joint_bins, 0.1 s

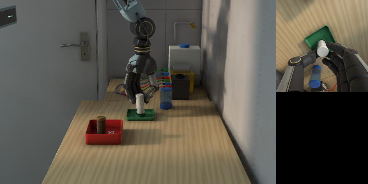R joints 17 61 21 93 -36 33 -128, 766 -21 76, 1 0 -100, -89 46 0, 10, tips 0 -18 175, 30 20 179, 0 16 178, -30 12 175. Torso joints 712. Base. Camera 953 -1756 585, -11 96 -27, 99 12 0

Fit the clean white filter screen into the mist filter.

129 125 129 129 129 130 127 0 128 128 128 128 128 128 128 128 128 128 128 128 128 128 128 128
